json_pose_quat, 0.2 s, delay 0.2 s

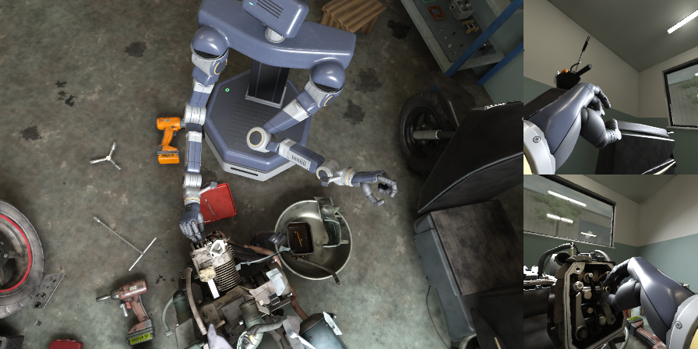R 657 -76 340, 70 58 -43, 63 -21 75, 9, tips 15 35 124, 24 59 125, 6 58 125, -10 40 66, -21 39 59. L 453 484 677, 66 75 4, 41 -32 -86, 12, tips 18 -28 106, 17 -66 108, 6 -43 74, -10 -40 66, -22 -39 60. Base. Camera 881 62 1641, -38 1 -92, -24 97 11
{"right": {"position": [0.657, -0.076, 0.340], "rotation": [0.074, 0.570, 0.624, 0.530], "gripper": 0.009, "thumb": [0.015, 0.035, 0.124], "index": [0.024, 0.059, 0.125], "middle": [0.006, 0.058, 0.125], "ring": [-0.010, 0.040, 0.066], "little": [-0.021, 0.039, 0.059]}, "left": {"position": [0.453, 0.484, 0.677], "rotation": [0.582, -0.691, 0.063, -0.424], "gripper": 0.012, "thumb": [0.018, -0.028, 0.106], "index": [0.017, -0.066, 0.108], "middle": [0.006, -0.043, 0.074], "ring": [-0.010, -0.040, 0.066], "little": [-0.022, -0.039, 0.060]}, "base": [0.000, 0.000, 0.000]}

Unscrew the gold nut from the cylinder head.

{"right": {"position": [0.657, -0.076, 0.341], "rotation": [0.075, 0.569, 0.625, 0.529], "gripper": 0.005, "thumb": [0.015, 0.036, 0.124], "index": [0.023, 0.057, 0.125], "middle": [0.006, 0.052, 0.125]}, "left": {"gripper": 0.013, "thumb": [0.018, -0.027, 0.106], "index": [0.017, -0.067, 0.108], "middle": [0.006, -0.044, 0.073]}}
